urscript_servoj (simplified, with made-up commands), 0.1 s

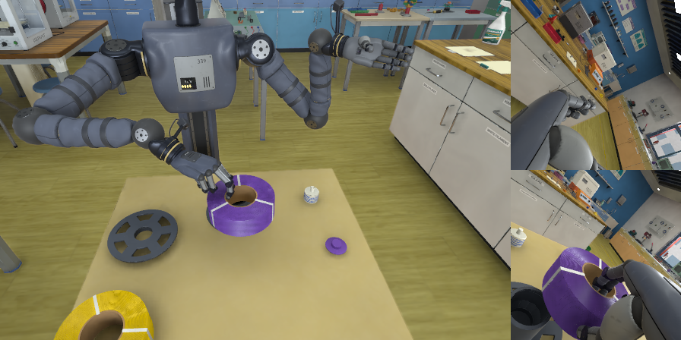R joints 73 41 -80 110 52 -36 29, 555 0 124, 26 31 -92, 57 72 40, 43, tips 16 16 125, 24 74 125, 7 74 125, -10 43 56, -22 42 51. L joints 20 38 34 144 11 -90 117, 439 477 402, 99 -3 10, -4 -99 15, 96, tips 15 12 123, 21 -106 124, 4 -106 125, -13 -107 122, -28 -104 102. Torso joints 621. Base. Camera 1108 -57 621, -76 21 -61, 26 97 1
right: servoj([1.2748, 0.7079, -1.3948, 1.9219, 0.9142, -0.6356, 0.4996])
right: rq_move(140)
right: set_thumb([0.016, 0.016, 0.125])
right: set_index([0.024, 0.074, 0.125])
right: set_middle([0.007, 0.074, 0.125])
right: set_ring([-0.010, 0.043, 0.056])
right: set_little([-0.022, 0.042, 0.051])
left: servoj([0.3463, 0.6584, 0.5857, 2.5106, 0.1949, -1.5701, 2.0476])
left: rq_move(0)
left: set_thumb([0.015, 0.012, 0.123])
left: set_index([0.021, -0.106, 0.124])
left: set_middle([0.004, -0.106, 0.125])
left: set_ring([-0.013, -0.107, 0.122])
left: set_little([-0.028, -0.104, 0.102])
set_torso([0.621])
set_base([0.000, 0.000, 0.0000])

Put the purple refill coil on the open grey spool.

right: servoj([1.2915, 0.7889, -1.4445, 2.0355, 0.9889, -0.5665, 0.4211])
right: rq_move(179)
right: set_thumb([0.021, 0.063, 0.107])
right: set_index([0.021, 0.051, 0.118])
right: set_middle([0.005, 0.051, 0.116])
right: set_ring([-0.011, 0.042, 0.056])
right: set_little([-0.021, 0.041, 0.051])
left: servoj([0.3502, 0.6619, 0.5862, 2.5110, 0.1974, -1.5753, 2.0480])
set_torso([0.620])
set_base([0.000, 0.000, 0.0001])
